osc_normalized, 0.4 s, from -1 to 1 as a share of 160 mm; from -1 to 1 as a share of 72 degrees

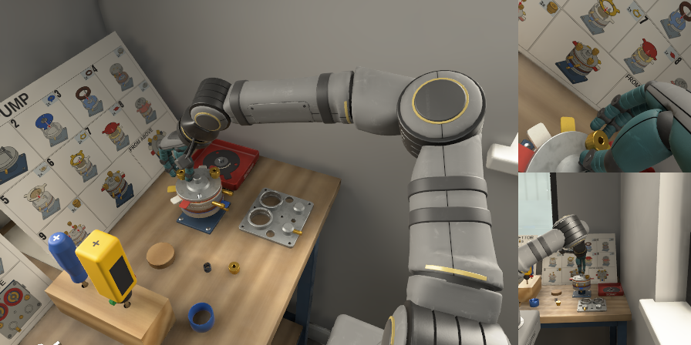R 533 -231 106, -2 -1 -100, 98 -19 -2, 21, tips 13 22 105, 20 56 106, 5 57 106. Base. Camera 143 204 638, 33 -64 -69, -90 -43 -3

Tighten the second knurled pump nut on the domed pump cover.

[-0.001, -0.006, -0.002, 0.002, 0.002, 0.625, 0.47, 0.000, 0.000, 0.000, 0.000, 0.000, 0.000, 0.000, 0.003, -0.006, 0.000, 0.000, 0.000]
